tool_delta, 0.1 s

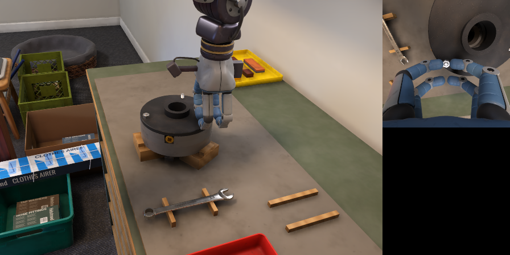R 55 378 581, -1 100 1, -18 -1 98, 10, tips 19 -12 131, 18 14 131, -18 9 131, -18 -10 131. Base. Camera 483, 2 56 83, 100 -4 0

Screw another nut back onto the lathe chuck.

R500504501500500479495t499499499i500494499m500495500r500505499 B500500500
